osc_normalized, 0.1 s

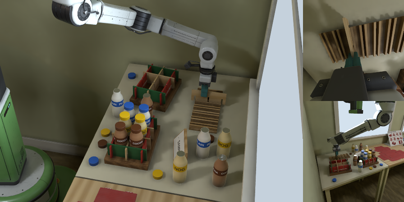R 849 150 864, 0 0 -100, -21 -98 0, 5. Base. Camera 627 -1355 2029, -1 78 -63, 100 1 0

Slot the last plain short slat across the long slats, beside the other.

[-0.001, -0.002, 0.113, 0.000, 0.000, 0.000, 1.00, 0.000, 0.000, 0.000]
